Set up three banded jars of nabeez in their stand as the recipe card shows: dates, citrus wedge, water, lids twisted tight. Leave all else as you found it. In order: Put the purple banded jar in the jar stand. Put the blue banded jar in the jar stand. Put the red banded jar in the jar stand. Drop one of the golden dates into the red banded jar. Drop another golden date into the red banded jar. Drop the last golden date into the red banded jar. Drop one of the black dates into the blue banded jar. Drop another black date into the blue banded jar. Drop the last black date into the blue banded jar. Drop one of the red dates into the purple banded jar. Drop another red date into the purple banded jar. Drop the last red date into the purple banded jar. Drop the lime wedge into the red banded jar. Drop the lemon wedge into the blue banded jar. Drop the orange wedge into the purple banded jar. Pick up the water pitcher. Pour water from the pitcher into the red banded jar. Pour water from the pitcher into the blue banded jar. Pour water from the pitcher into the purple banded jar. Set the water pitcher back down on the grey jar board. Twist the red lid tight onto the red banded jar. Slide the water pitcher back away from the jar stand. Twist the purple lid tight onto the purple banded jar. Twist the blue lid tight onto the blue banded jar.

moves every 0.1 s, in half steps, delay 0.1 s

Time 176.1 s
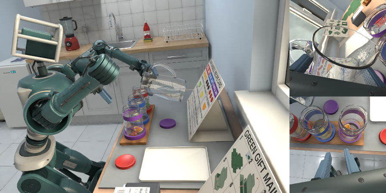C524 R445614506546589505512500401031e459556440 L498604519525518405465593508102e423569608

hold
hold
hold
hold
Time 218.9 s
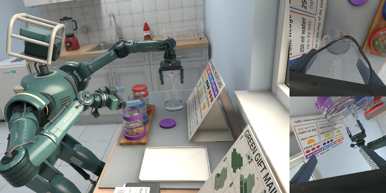C524 R474599480573527563442475577104e400601380 L523621561500600500401500513101e456572594

hold
hold
hold
hold
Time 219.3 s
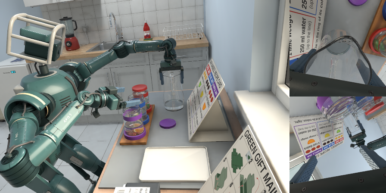C524 R474599480573527563442475577104e400601380 L523621561500600500401500512101e456572594

hold
hold
L500492500500500500510
L498500500
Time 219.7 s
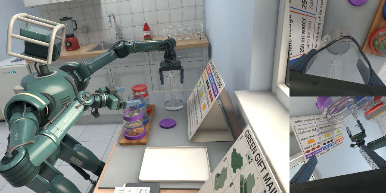C524 R474599480573527563442475577104e400601380 L523621561500600500401500512102e456572594

L498510498
hold
hold
L498492500
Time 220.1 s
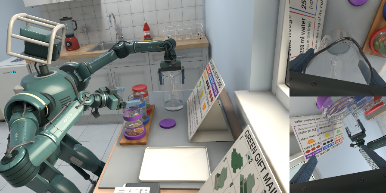C524 R474599480573527563442475577104e400601380 L523621561500600500401500512110e456572594

L500476500
L502452500
L500432500
L498424500
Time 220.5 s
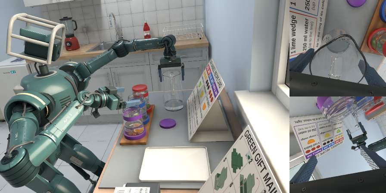C524 R474599480573527563442475577104e400601380 L523614561500600500401500512110e456570593

L498422500
L490438508
L477460519
L462484532
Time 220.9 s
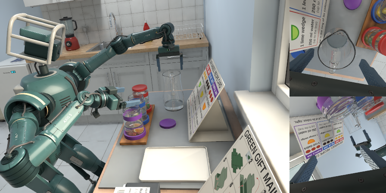C524 R474599480573527563442475577104e400601380 L522600562500600500401500513110e455565589

L448498543
L446502543
L456502536
L473502521
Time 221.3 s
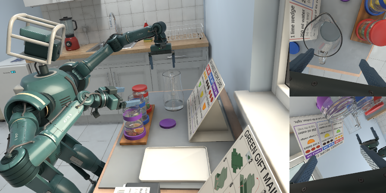C524 R474599480573527563442475577104e400601380 L512599570500600500401500512110e448563603

hold
hold
hold
hold
